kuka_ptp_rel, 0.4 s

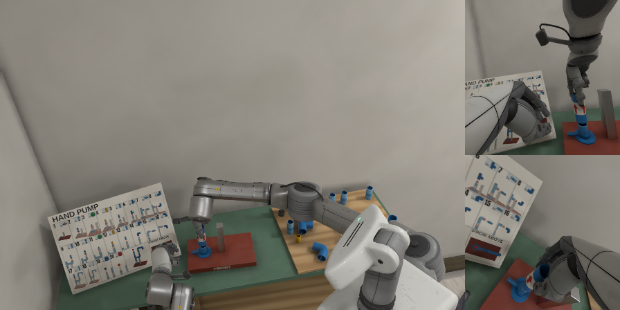R joints 79 18 -63 48 -140 80 -102, 802 -27 145, 0 1 -100, 86 -51 0, 25, tips 15 30 134, 26 70 135, 7 71 135, -11 46 60. L joints 30 29 -33 93 26 -27 45, 767 104 139, 37 -58 -72, -86 9 -51, 12, tips 16 -37 134, 26 -64 135, 6 -65 135, -11 -44 71. Torso joints 721. Base. Camera -209 504 1300, 67 -46 -58, -60 -80 -6

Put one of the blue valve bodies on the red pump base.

R: PTP_REL {A1 -0.17, A2 0.41, A3 -0.10, A4 0.63, A5 0.07, A6 0.11, A7 0.16}
R: GRIP(10.2)
L: GRIP(12.1)
